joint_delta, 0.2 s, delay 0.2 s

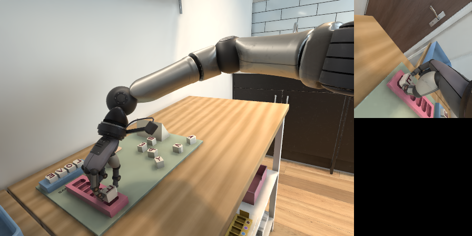R joints 99 77 67 91 -61 -47 -47, 499 -315 58, 0 0 -100, 69 72 0, 15, tips 13 21 104, 13 58 105, 5 38 53, -8 36 47. Torso joints 790. Base. Camera 381 78 354, -13 -92 -36, -98 17 -10

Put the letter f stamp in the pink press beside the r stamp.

R487495494494508516487485t501514496i502487496m500500500r500500500 B500500500
